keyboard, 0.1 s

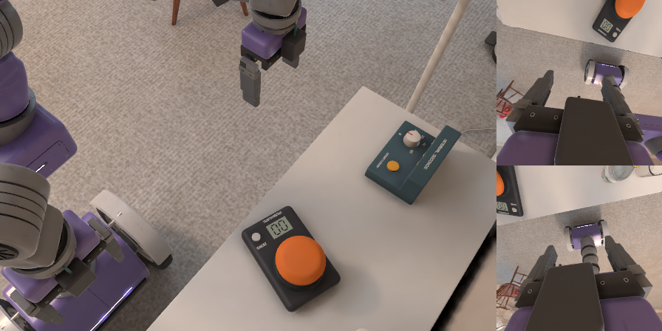R -221 594 164, 0 100 0, -63 0 -77, 94. L 34 573 492, 0 100 0, -63 0 -77, 94. Camera 908, -1 87 50, 100 1 0

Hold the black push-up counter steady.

R> x40 L> x40
